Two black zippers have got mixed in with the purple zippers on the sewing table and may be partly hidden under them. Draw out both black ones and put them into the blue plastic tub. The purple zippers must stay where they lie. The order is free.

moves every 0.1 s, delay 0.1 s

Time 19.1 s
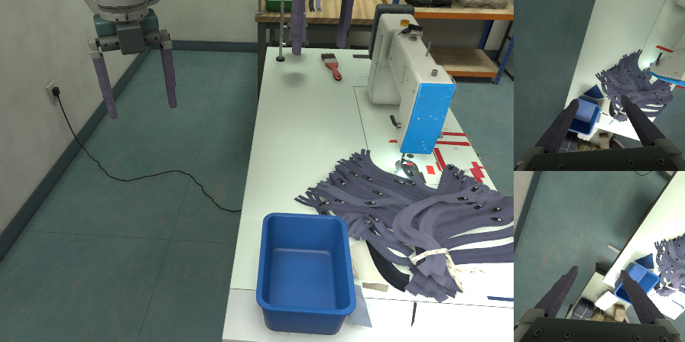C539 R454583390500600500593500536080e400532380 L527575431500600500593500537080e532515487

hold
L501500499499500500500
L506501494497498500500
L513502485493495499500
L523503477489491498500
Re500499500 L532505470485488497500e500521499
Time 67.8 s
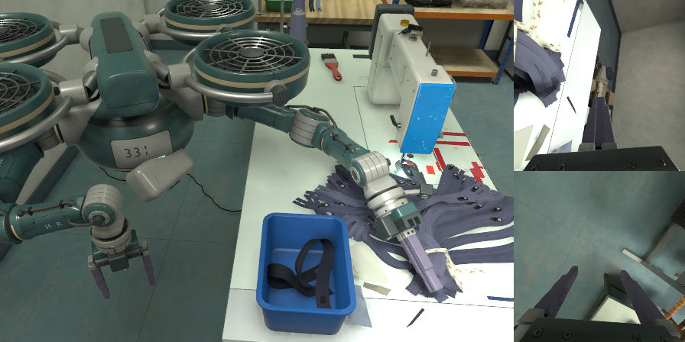C539 R432682377500600500593500536080e378631377 L575643354539546421520411458007e530627451

L498460504500500500540
L498471502500500500540
L499485501500500500540
L500495500500500500540
L500499500500500500533
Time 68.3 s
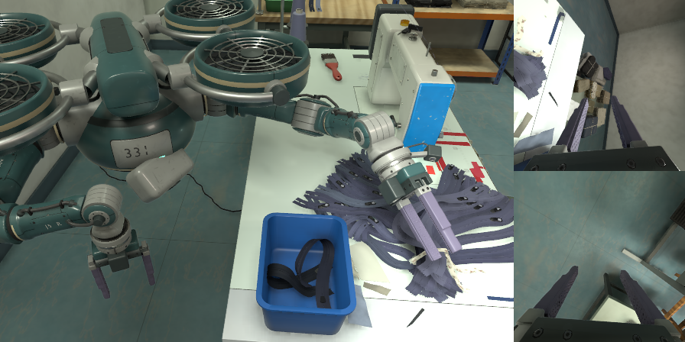C539 R433682377500600500593500536080e378631377 L574628355539547421520412458047e530622450

hold
L500500500
hold
hold
hold
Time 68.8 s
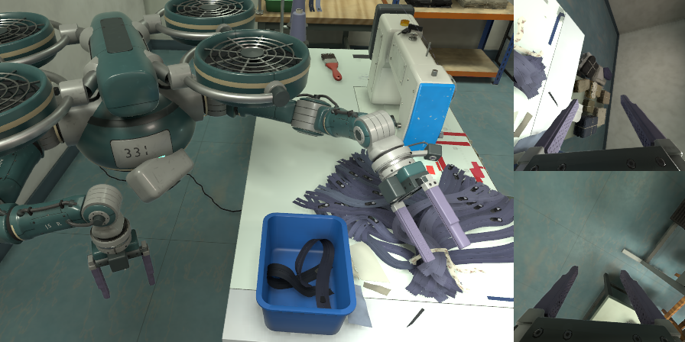C539 R432682377500600500593500536080e378631377 L574628355539547421520412458080e530622450

hold
hold
hold
hold
hold
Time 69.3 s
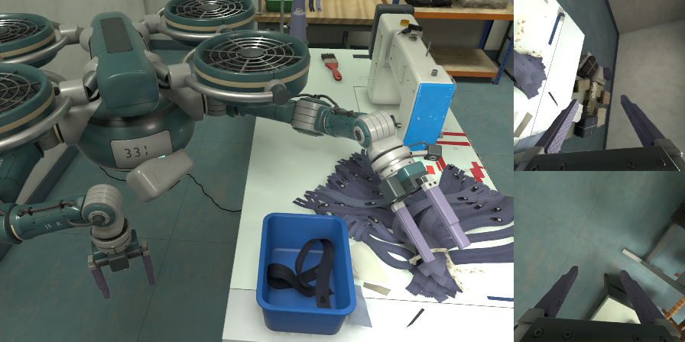C539 R432682377500600500593500536080e378631377 L574628355539547421520412458080e530622450

hold
hold
hold
hold
hold
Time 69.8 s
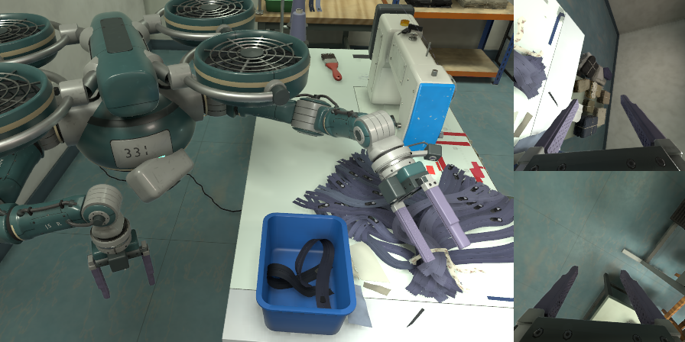C539 R432682377500600500593500536080e378631377 L574628355539547421520412458080e530622450

done
